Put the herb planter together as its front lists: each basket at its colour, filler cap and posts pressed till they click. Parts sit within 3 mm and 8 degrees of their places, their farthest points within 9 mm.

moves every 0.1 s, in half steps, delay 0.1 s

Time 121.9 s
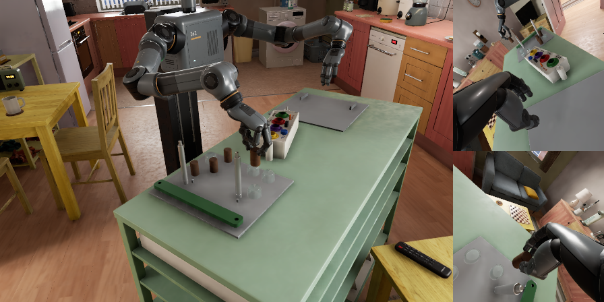C530 R520613458500600499588499452022t517526623i525565625m506564625r487542557e425586517 L607617599500600499549501587043t516483624i526424625m506424624r487460566e569586687

R551494598502478501500
R550498597501476498500
R548500599501476498500
R544500601502478501500
R540498603502478501500
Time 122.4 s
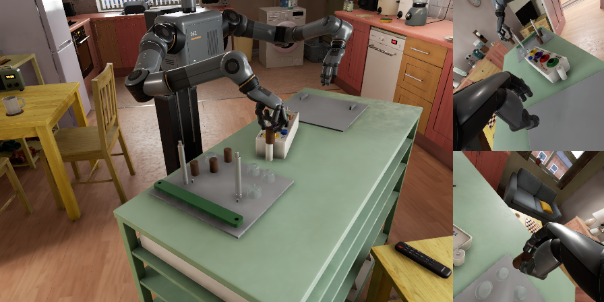C530 R533612483500600499595500470022t517526624i525565625m506564624r487542557e428588518 L607617599500600499549501587043t516483624i526424625m506424624r487460566e569586687

R538498603501476498500
R535500604501476498500
R532500604500478500500
R531498606500478500500
R527498608501478498500
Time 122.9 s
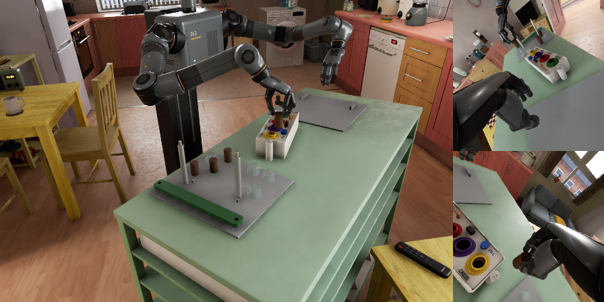C530 R544612514500600499600500493022t517526624i525565625m506564624r487542557e434592519 L607617599500600499549501587043t516483624i526424625m506424624r487460566e569586687

R522500607503476500500
R520500607502476501500
R518500609500478500500
R517502608500478500500m500497499r500501499
R517508608500478500500
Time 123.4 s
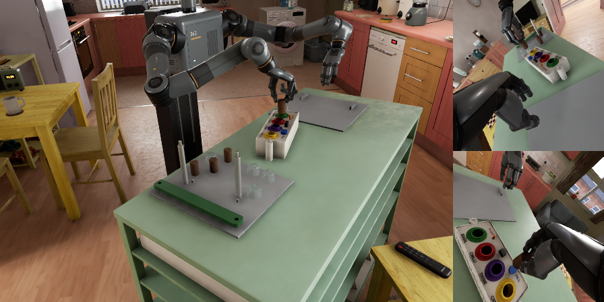C530 R549612541500600499599500513022t517526624i525565625m506564624r487542557e444595522 L607617599500600499549501587043t516483624i526424625m506424624r487460566e569586687

R515514606501478498500
R515526604501478498500
R513536592500480500500
R510546570502486501500
R508550543503492500500
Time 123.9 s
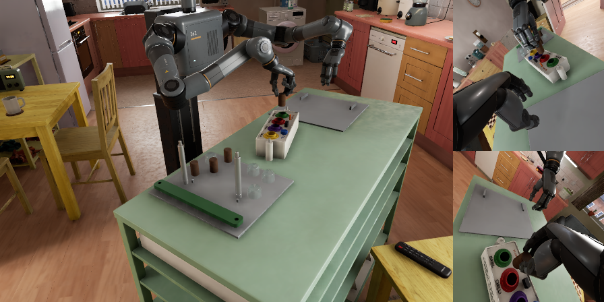C530 R554619568500600499595501532022t517526624i525565625m506564624r486543556e453600527 L607617599500600499549501587043t516483624i526424625m506424624r487460566e569586687

R503540520501496498500
R500526507
R499512502
hold
hold
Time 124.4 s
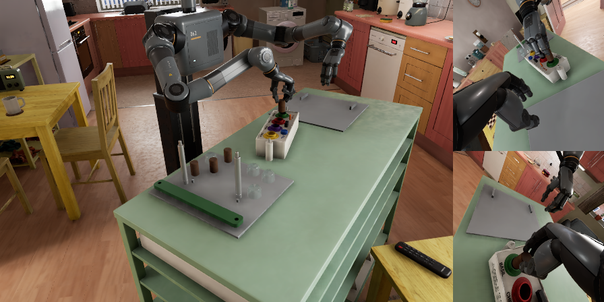C530 R554627572500600499594500534022t517526624i525565625m506564624r486543556e453603529 L607617599500600499549501587043t516483624i526424625m506424624r487460566e569586687

hold
R498500499
hold
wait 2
R503500500500500503500
R508502499504500505500
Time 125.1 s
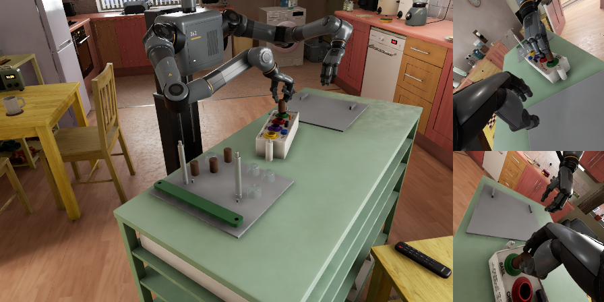C530 R554628572499600500594501534022t517526624i525565625m506564624r486543556e453603529 L607617599500600499549501587043t516483624i526424625m506424624r487460566e569586687

R508506499504500505500
R504508498
R500510500
R499510502
R499508502
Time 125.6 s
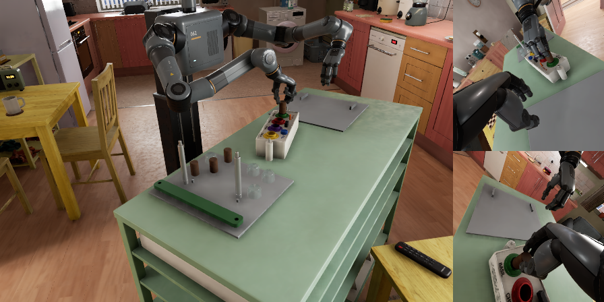C530 R556630572497600501594502534022t517526624i525565625m506564624r486543556e454603530 L607617599500600499549501587043t516483624i526424625m506424624r487460566e569586687

R500506500
hold
hold
R500500500
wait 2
R500508500
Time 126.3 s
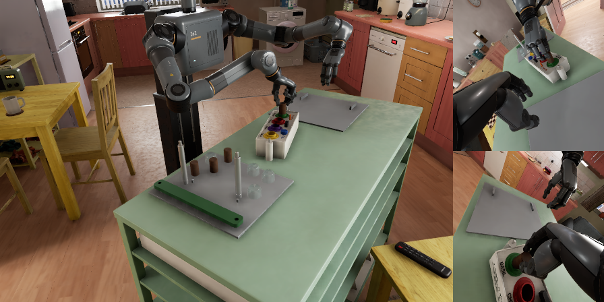C530 R556631572497600501594502534022t517526624i525565625m506564624r486543556e454604530 L607617599500600499549501587043t516483624i526424625m506424624r487460566e569586687

R500516500
R499526502
R499534502t501508498i500495498m500498499
R499530502t500503500i500498500m500499500
R500520500t500499500i500501500m500501500
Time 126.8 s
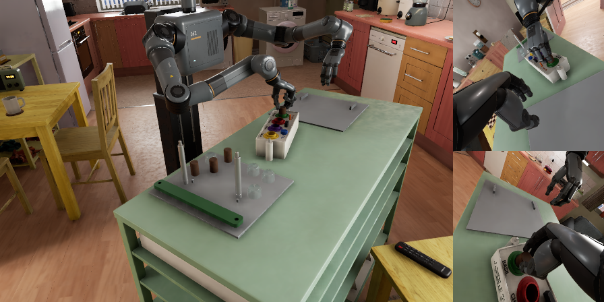C530 R555637572497600501594503534022t517526624i525565625m506565624r486543556e453606531 L607617599500600499549501587043t516483624i526424625m506424624r487460566e569586687

R498510499t500499500i500501500m500501500
R498504499t500498500i500502500m500502500
Rt500498500i500503500m500503500
Rt500495500i501506500m500506500r500499502
Rt500498500r500499505
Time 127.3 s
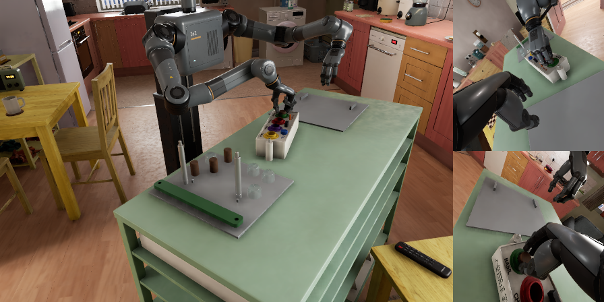C530 R555639572497600501594502534028t517523624i525568625m506568625r486543556e452607531 L607617599500600499549501587043t516483624i526424625m506424624r487460566e569586687

Rr500499506
R500498500r500499505
R500492500r500499505
R498482499t500499500i500501500m500502500r500499504
R487476488500498500500t500496500i500504500m500504500r500499503
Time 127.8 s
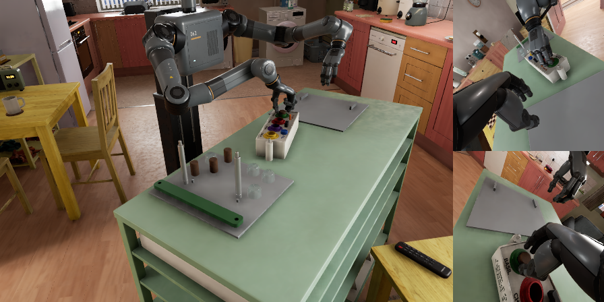C530 R555638572497600501594502534034t517521624i526572625m506572625r487541564e452606531 L607617599500600499549501587043t516483624i526424625m506424624r487460566e569586687

R474474471500494500500
R454480451500492500500r500500501
R441488436500490500500e430474467
R431494428500490500500
R429498424498488499500
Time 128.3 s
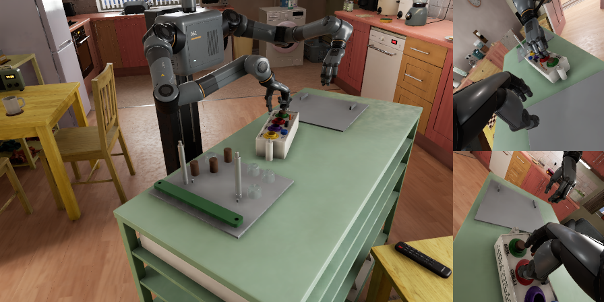C530 R544633560497600501591502541042t517518624i526576625m506576625r487540566e438600524 L607617599500600499549501587043t516483624i526424625m506424624r487460566e569585687

R429500424498488499500
R429500424500488500500
R431500426500488500500
R429500424500488500500
R429500424500488500500
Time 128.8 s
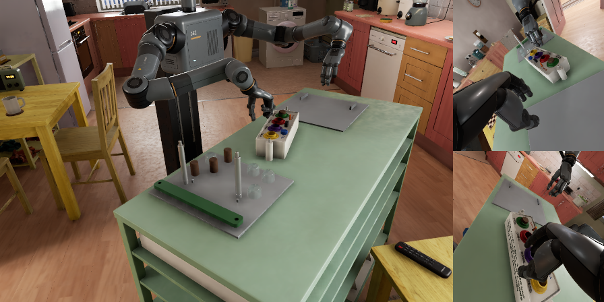C530 R525632540499600500586501551042t517518624i526576625m506576625r487540567e415591521 L607617599500600499549501587043t516483624i526424625m506424624r487460566e569585687

R430500423499488502500
R430502423499490502500
R429506424500490500500
R431514428500488500500
R438522433500488500500
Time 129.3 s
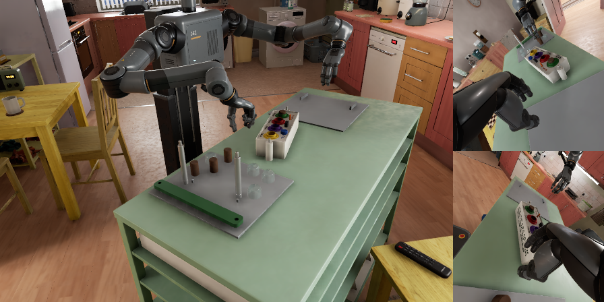C530 R505633519500600499580501560042t517518624i526576625m506576625r487540567e401582523 L607617599500600499549501587043t516483624i526424625m506424624r487460566e569585687

R454530448500492500500
R468536463499494502500
R483530480
R492522494
hold
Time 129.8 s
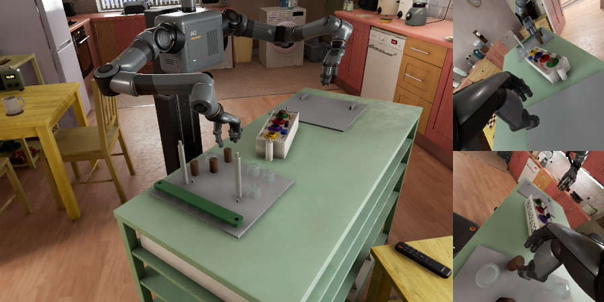C530 R495641508499600499576501565042t517518624i526576625m506576625r487540567e398583524 L607617599500600499549501587043t516483624i526424625m506424624r487460566e569585687

R502504501
R502500501
hold
hold
hold
R500506500
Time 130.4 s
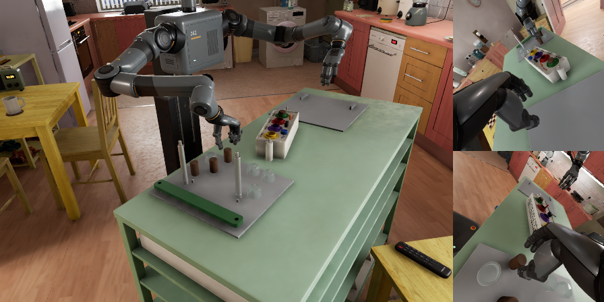C530 R495642508499600499576501565042t517518624i526576625m506576625r487540567e398584524 L607617599500600499549501587043t516483624i526424625m506424624r487460566e569585687

R500512500t500504500i500496500m500497500
R500518500i500497500m500499500
R500520500t500508499i500495499m500497499r500500498
R500518500t500504500i500495500m500496500r500500501
R500514500t500504500i499494500m500495500r500500501
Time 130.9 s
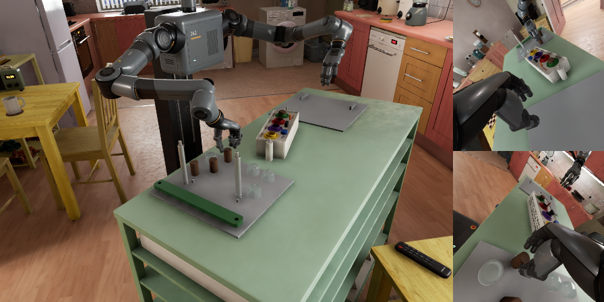C530 R495647508499600499576501565030t517524623i526570625m506572624r487540566e399586525 L607617599500600499549501587043t516483624i526424625m506424624r487460566e569585687

Rt500503500r500500501
Rt500504500i499494500m500495500
Rt500504500i499494500m500495500
Rt500499500i500499499m500495500
Ri500500499m500495500
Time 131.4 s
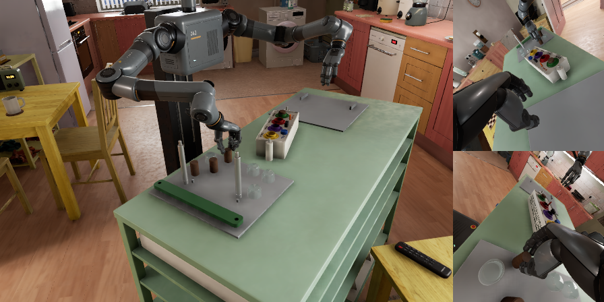C530 R495647508499600499576501565024t516525624i525566625m506566625r487540567e399586525 L607617599500600499549501587043t516483624i526424625m506424624r487460566e569585687

Rt501506499i500495499m500500499
Rt501511498i499493499m500499499r500500497
hold
Rr500500497
R500490500m500498499r500500497
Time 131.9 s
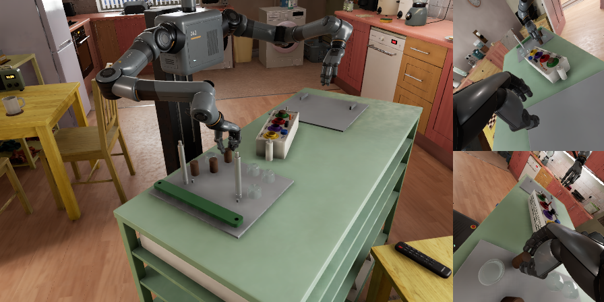C530 R495647508499600499576501565022t516526624i525565625m506565624r487540564e399586525 L607617599500600499549501587043t516483624i526424625m506424624r487460566e569585687

R500476500r500500497
R503458502r500500497
R506440505t501510498r500500497
R516424515
R531416528r500501497e511468486
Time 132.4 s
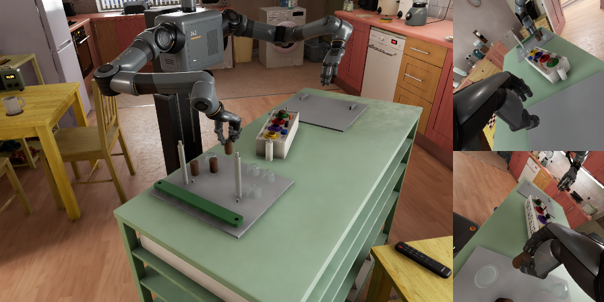C530 R497634510499600499576501565022t516526624i525565625m506565624r487541559e398581523 L607617599500600499549501587043t516483624i526424625m506424624r487460566e569585687

R550426547i499493498e529482482
R564444561
R574466568t502509498r500501499
R580484573t501504499i500497500m500497500
R582496574t499496501i500502501m500500501r500499510
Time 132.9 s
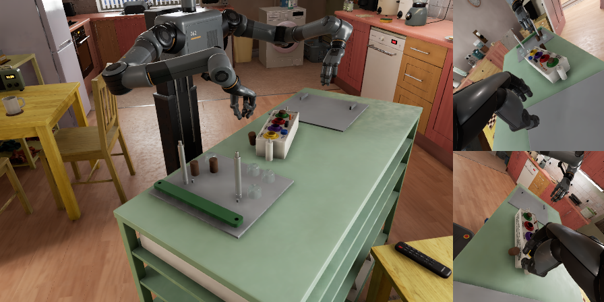C530 R515621526499600499576501564008t518536622i525558623m506563623r487542557e412583519 L607617599500600499549501587043t516483624i526424625m506424624r487460566e569585687

R582500574t499498502i500499501m500497501
R582500574t499499502i500498501m500497501r500499508
R581500576t500503501m500496501
R561502556t500505500i500495500m500495500
R526502525t500506500i499495500m500494500
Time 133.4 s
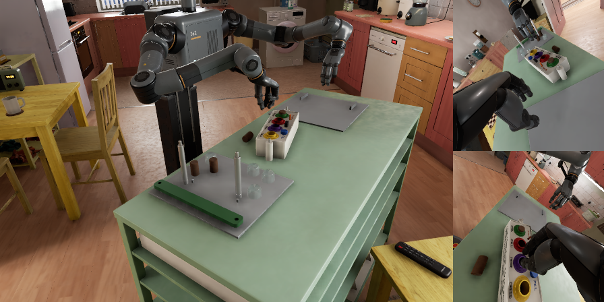C530 R537621546499600499576502565003t517537624i524555625m506557625r487540567e433590518 L608617599500600499549501587043t516483624i526424625m506424624r487460566e569585687

Rt500505500i500495500m500494500
Rt500505500m500495500
R498498499500500500500t500505499i500497499m500498499r500500499
Rt501509497i500495498m500496498r500500497
Rt501506498i500496499m500498499
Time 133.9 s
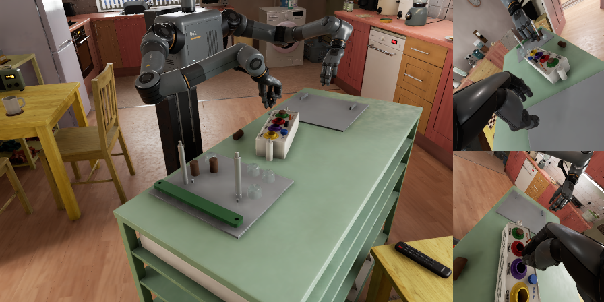C530 R537621545499600499577501564000t516541624i524552625m506552624r487541566e434590518 L607617599500600499549501587043t516483624i526424625m506424624r487460566e569585687

Rt501504499i500497499r500500497
Rr500500498
Rt501503499
hold
hold
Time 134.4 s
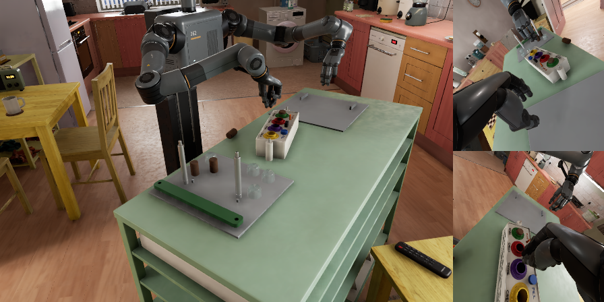C530 R537621545499600499577501564000t517541624i524552625m506551624r487540562e434590518 L607617599500600499549501587043t516483624i526424625m506424624r487460566e569585687

Rt501504499
hold
hold
hold
hold
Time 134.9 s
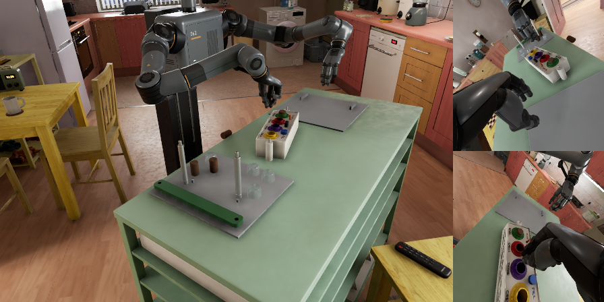C530 R537621545499600499577501564000t517541624i524552625m506551624r487540562e434590518 L607617599500600499549501587043t516483624i526424625m506424624r487460566e569585687

hold
hold
Rt500503499i500498499
hold
hold
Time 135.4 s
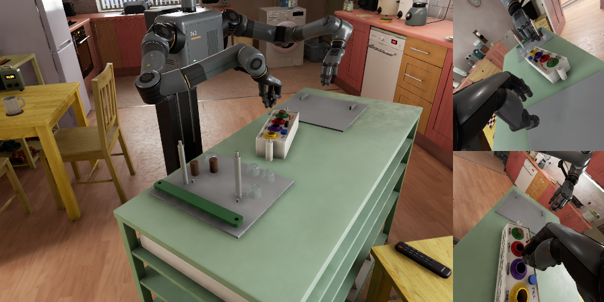C530 R537621545499600499577501564000t516541624i524552625m506551624r487540562e434590518 L607617599500600499549501587043t516483624i526424625m506424624r487460566e569585687

Rt501504498
Ri500497499
Rt501504499r500501499
hold
hold
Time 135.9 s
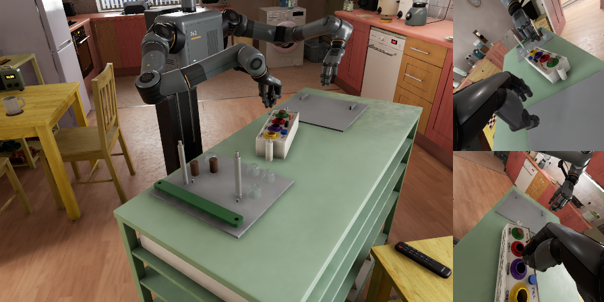C530 R537621545499600499577501564000t516541623i524552625m506551624r487541562e434590518 L607617599500600499549501587043t516483624i526424625m506424624r487460566e569585687

hold
hold
hold
hold
hold
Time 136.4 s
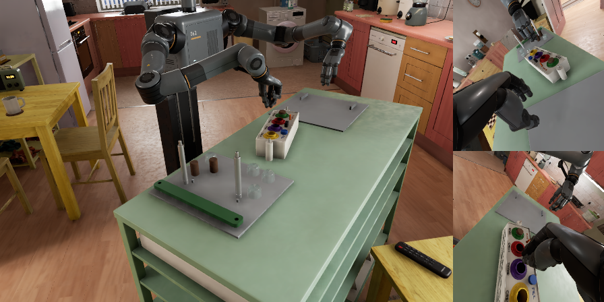C530 R537621545499600499577501564000t516541624i524552625m506551624r487541562e434590518 L607617599500600499549501587043t516483624i526424625m506424624r487460566e569585687

hold
R492502497501502498500t501503499i500498500 L500500507
R481502488503504500500t500495500i501506501m500507501r500499501 L501498516500498500500
R467504478508506499500t500482500i501515501m500515500r500499504 L501498528499496502500
R452506467511508498500t500476500i502521500m500525500r500499505 L500498543499496502500
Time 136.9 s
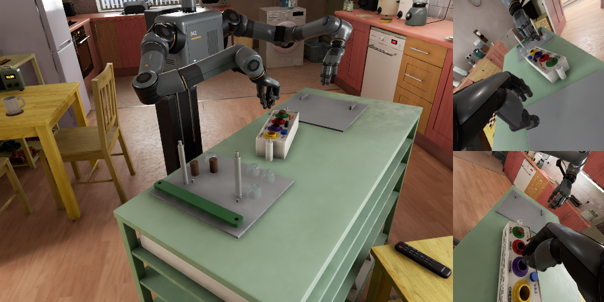C530 R533622543500600502578499562005t517536624i524558626m506558625r487541563e429590518 L608617602500600498547502588043t516483624i526424625m506424624r487460566e568585690

R434510455514512498500t500479500i502521500m500520500 L500496560499494502500
R421510446518516496500i501513499 L502496574499492502500
R413512442518516496500 L502496584498492503500
R410514440518516496500 L503496590499490504500
R410516440520518497500m500501500 L506496592499490504500
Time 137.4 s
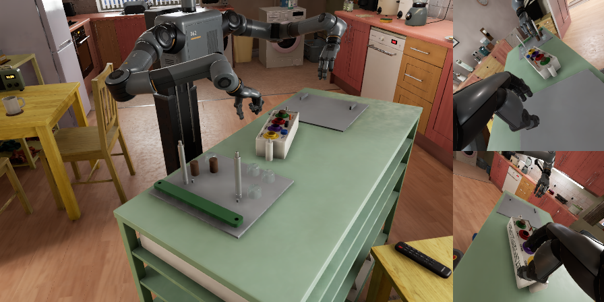C530 R511625529505598517586487550046t516515624i526578625m506577625r487540567e403586523 L608616623498600497540504591043t516483624i526424625m506424624r487460566e561583707

R409516442521518498500 L506496592498490503500
R406516445520518500500 L502498591498490503500
R406518449519518502500 L499498592500490503500
R404520455519518504500e444484538 L498498593500488503500e462474551
R400522460521518506500e450488537 L496500592499488504500e454482548
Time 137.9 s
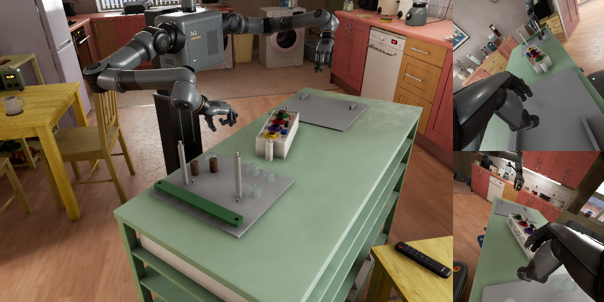C530 R486629516511594534593478531047t516515624i526578625m506578625r487540567e383581533 L609615648496600494531507595043t516483624i526424625m506424624r487460566e550577724

R398524466521520508500 L496502592499488504500e456492542
R399524472523520510500 L493502592499486504500e453500540
R398526479522520511500 L490504593499484504500
R396528485520520513500 L487504590499484504500
R396528492521518516500 L484506591499484504500
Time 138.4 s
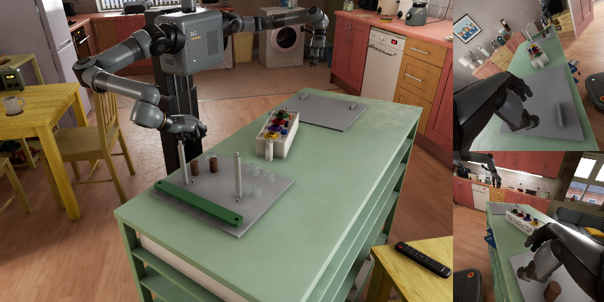C530 R458635509512586549598482508047t516515624i526578625m506578625r487540567e371580545 L607615673494599491517510598043t516483624i526424625m506424624r487460566e537578735

R396530499522518517500e471488536 L484506591499484504500
R398536503521520518500e472488537 L483508590499484504500
R399540504521522518500e476492535 L480508590499482504500
R405550504518524516500e480498533 L478510589498482503500
R413562502514528515500e483506532 L477510588498482503500
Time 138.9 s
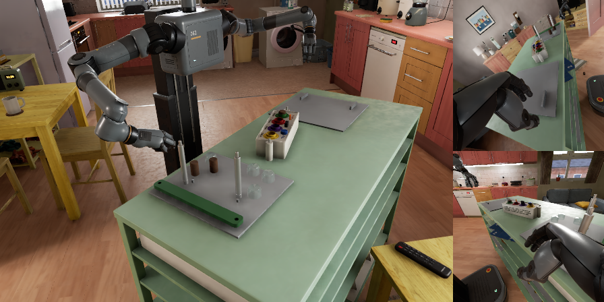C530 R430645510512577562599497485047t516515624i526578625m506578625r487540567e364578555 L602617698492599488501512599043t516483624i526424625m506424624r487460566e522582741

R426576502510532513500e487514530 L474510588499480504500
R440586500506534509500e492522527 L472510587499480504500
R457592498501534506500e497534528 L470512583499480504500
R471594496496534502500e501542528 L469512582499480504500
R482594497492534501500 L470512577499480504500
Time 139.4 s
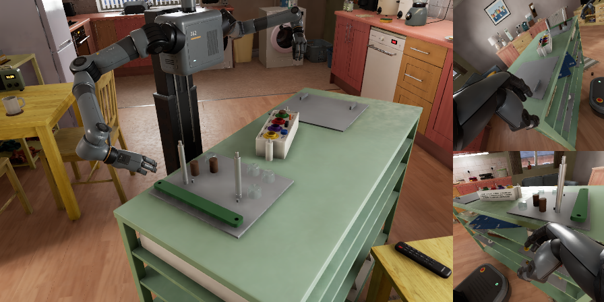C530 R416668510527575560589504455047t516515624i526578625m506578625r487540567e363586563 L594620721492598484481514597043t516483624i526424625m506424624r487460566e510584744

R491590496492534501500 L472512571499482502500
R496578495492528501500 L476510559499486502500
R498562496492522501500 L482508547500488503500
R500542497493516500500 L490506530500492503500
R500524497496508499500 L494504518
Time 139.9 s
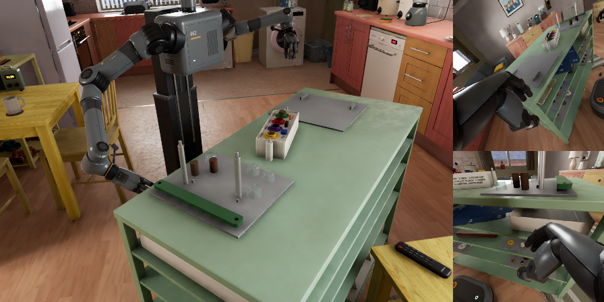C530 R414687509540579547576500435047t516515624i526578625m506578625r487540567e365597570 L588623736492598482468515594043t516483624i526424625m506424624r487460566e503585744

R498512499 L497502508500498500500
R500504500500502500500
hold
hold
hold
R500502500 L501502498
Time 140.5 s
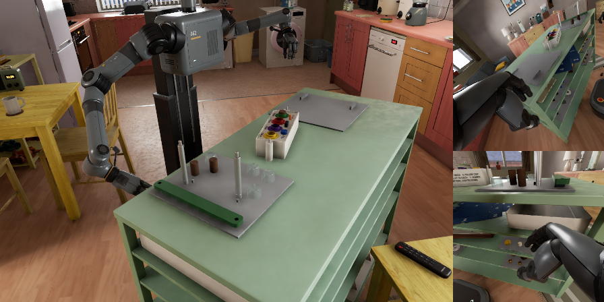C530 R414689508541579545575500433047t516515624i526578625m506578625r487540567e366598570 L588623737492598482467515593043t516483624i526424625m506424624r487460566e503585744

R500508500e498502496 L501508498e500502503
R500516500e498510496 L500516500e500510503
R500522500e498520499 L499522502e499522502
R500528500e499528502 L500528500e500530500
R500534500e499534502 L500534500e500536500
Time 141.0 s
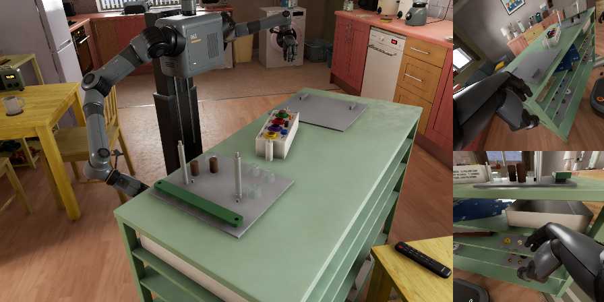C530 R414694508541579545575500433047t516515624i526578625m506578625r487540567e366603569 L588628737492598482467514593043t516483624i526424625m506424624r487460566e503590745

R500540500e500540500 L500538500e500540500
R500546500e502544501 L500544500e500542500
R500550500e503548500 L500550500e501544498
R500550500e503548500 L500550500e501546498
R500546500e503544500 L500546500e500544500
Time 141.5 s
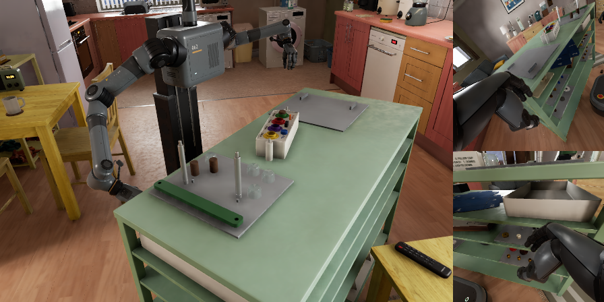C530 R414707508541579545575500433047t516515624i526578625m506578625r487540567e366615569 L588641737492598482467515593043t516483624i526424625m506424624r487460566e503602745

R500540500e500540500 L500542500e500540500
R500538500e500540500 L500540500e500540500
R500540500e500540500 L498540499e500540500
R500538500e500538500 L498536499e500538500
R500536500e500536500 L500534500e500536500
